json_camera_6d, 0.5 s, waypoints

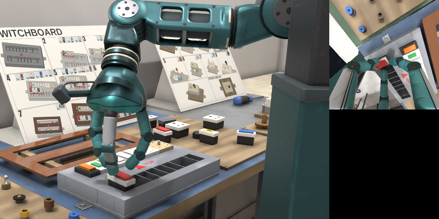R -81 89 770, -3 97 22, 15 -21 97, 28, tips 0 -22 153, 20 11 152, -20 11 152. Base. Camera 340, 4 -97 -23
{"arm": {"position": [-0.081, 0.089, 0.770], "rotation": [-0.988, -0.067, 0.141, 0.152, -0.213, 0.965], "gripper": 0.028, "thumb": [0.000, -0.022, 0.153], "index": [0.020, 0.011, 0.152], "middle": [-0.020, 0.011, 0.152]}, "base": [0.000, 0.000, 0.000]}

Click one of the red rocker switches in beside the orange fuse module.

{"arm": {"position": [-0.075, 0.087, 0.765], "rotation": [-0.987, -0.073, 0.140, 0.153, -0.223, 0.963], "gripper": 0.010, "thumb": [0.000, -0.012, 0.153], "index": [0.012, 0.006, 0.152], "middle": [-0.011, 0.006, 0.153]}, "base": [0.000, 0.000, 0.000]}
